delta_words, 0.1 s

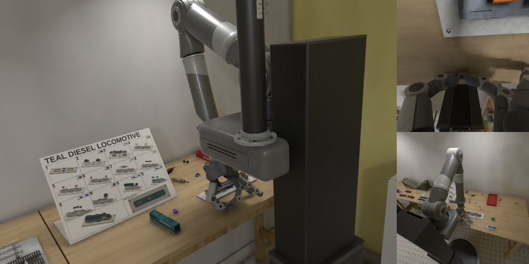R 58 579 983, 15 96 -25, 85 0 53, 12, tips 0 -20 159, 30 125 157, 0 15 160, -30 121 161. Base. Camera 596, -3 29 96, 100 9 0

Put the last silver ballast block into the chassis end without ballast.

R right 0 tipaway 0 close 12t500502499m500496500r500504496 B500500500
